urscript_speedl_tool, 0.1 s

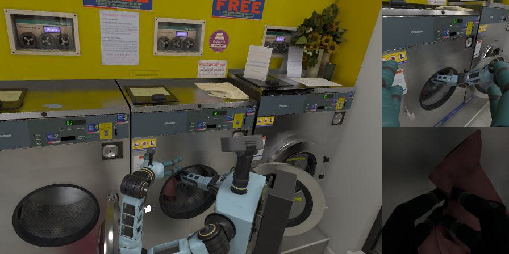R -53 989 1714, -28 -6 96, 77 58 26, 0, tips 18 -5 132, 19 11 132, -19 0 128, -19 -12 134. L -59 554 919, 32 10 94, 95 -3 -32, 112, tips 19 66 131, 19 -66 131, -19 -66 131, -19 66 131. Camera 1803, 3 40 91, 100 -9 0

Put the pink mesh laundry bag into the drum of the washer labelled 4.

speedl(in_tool([-0.162, 0.161, -0.048, -0.34, -0.36, 0.10]), a=5) # right
rq_move(254) # right
set_thumb([0.000, 0.000, 0.000]) # right
set_index([0.000, 0.000, 0.000]) # right
set_middle([0.000, 0.000, 0.000]) # right
set_ring([0.000, 0.000, 0.000]) # right
speedl(in_tool([0.001, 0.004, 0.000, 0.00, 0.00, 0.00]), a=5) # left
rq_move(0) # left
set_thumb([0.000, 0.000, 0.000]) # left
set_index([0.000, 0.000, 0.000]) # left
set_middle([0.000, 0.000, 0.000]) # left
set_ring([0.000, 0.000, 0.000]) # left
